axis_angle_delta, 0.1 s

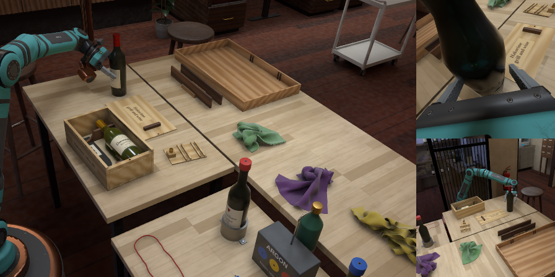R 875 216 119, 41 -72 -56, -87 -50 0, 100. Base. Camera -231 -1166 1063, 64 48 -60, 64 -76 9

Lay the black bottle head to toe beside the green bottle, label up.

position: 0.0 0.0 0.0; gripper: 6.0
base: 0.0 0.0 0.0
